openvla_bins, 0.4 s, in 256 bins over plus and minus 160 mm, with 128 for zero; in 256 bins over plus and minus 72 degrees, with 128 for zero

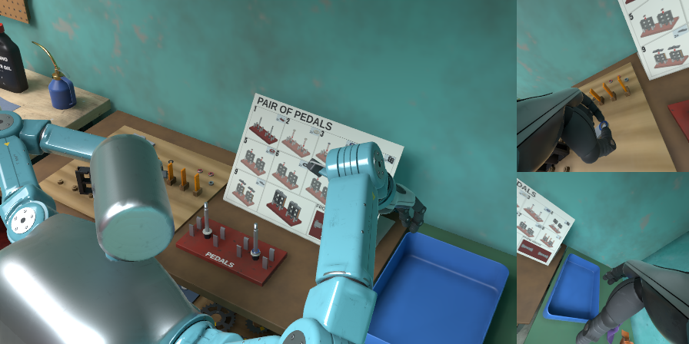R 212 108 1031, -1 80 60, 83 -33 45, 96, tips 15 -12 123, 21 106 124, 4 106 125. L -258 58 1575, 9 80 60, -12 61 -79, 6, tips 18 -31 107, 18 -61 108, 7 -44 65. Base. Camera 1067, 1 -80 -60

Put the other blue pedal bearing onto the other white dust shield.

128 128 128 128 128 128 255 128 128 128 128 128 128 128 128 128 175 128 79 127 151 146 0 128 128 128 128 128 128 128 128 128 128 128 128
